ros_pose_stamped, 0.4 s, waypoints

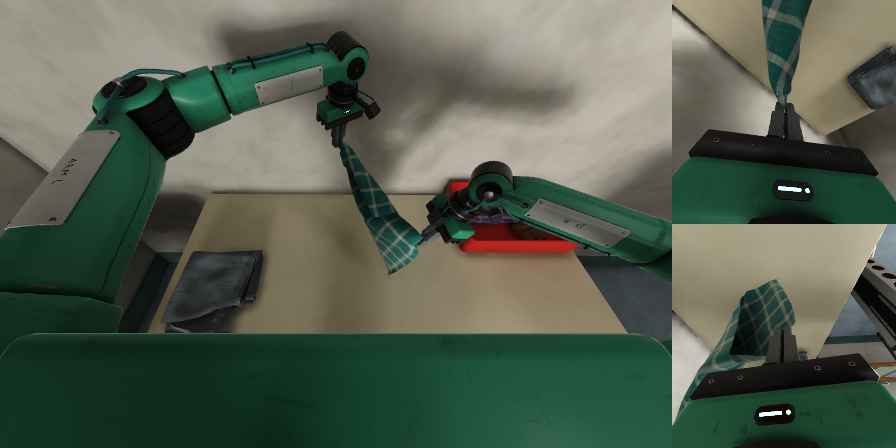R 437 -227 306, -6 36 -93, -99 -17 0, 2. L 688 -5 428, 11 8 -99, -58 82 1, 3. Base. Head 0 54. Camera 129 -2 817, 58 0 -82, 0 -100 0
right_pose: {position: {x: 0.4372, y: -0.2267, z: 0.3057}, orientation: {x: -0.752, y: 0.632, z: 0.141, w: 0.119}}
right_gripper: {position: 0.0020}
left_pose: {position: {x: 0.6879, y: -0.0046, z: 0.4283}, orientation: {x: -0.303, y: 0.951, z: 0.023, w: 0.064}}
left_gripper: {position: 0.0030}
base: {forward: 0.0000, left: 0.0000, turn_left: 0.000}
head: {pan: 0.001, tilt: 0.951}

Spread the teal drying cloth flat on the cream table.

right_pose: {position: {x: 0.4308, y: -0.2714, z: 0.3198}, orientation: {x: -0.754, y: 0.646, z: 0.092, w: 0.076}}
right_gripper: {position: 0.0018}
left_pose: {position: {x: 0.7141, y: -0.0497, z: 0.3825}, orientation: {x: -0.295, y: 0.952, z: 0.026, w: 0.083}}
left_gripper: {position: 0.0019}
base: {forward: 0.0000, left: -0.0001, turn_left: 0.000}
head: {pan: -0.002, tilt: 0.952}
